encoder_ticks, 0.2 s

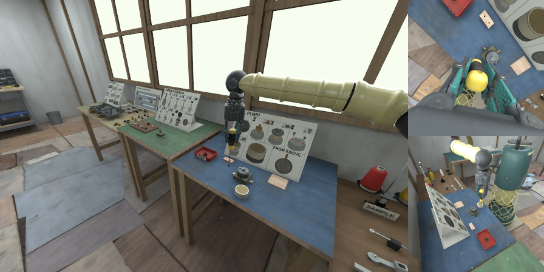R joints 119 34 77 94 -66 -92 -117, 754 -93 236, 0 0 -100, -9 -100 0, 31. Torso joints 494. Base. Camera 142 3 552, 89 4 -46, 5 -100 0
3404,2431,2922,3114,1302,1000,713,31,494,0,0,2048

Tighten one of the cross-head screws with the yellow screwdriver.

3401,2429,2926,3110,1301,997,676,22,493,0,0,2048
